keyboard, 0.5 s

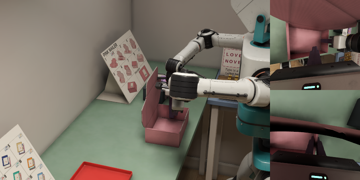R 169 938 1637, 1 100 6, 29 -6 95, 11. L 168 855 1508, -1 84 54, 9 -54 84, 0. Base. Camera 969, 0 44 90, 100 1 0

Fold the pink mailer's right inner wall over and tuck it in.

R> x2 L> d29 r2 w39 i18 q6 l2
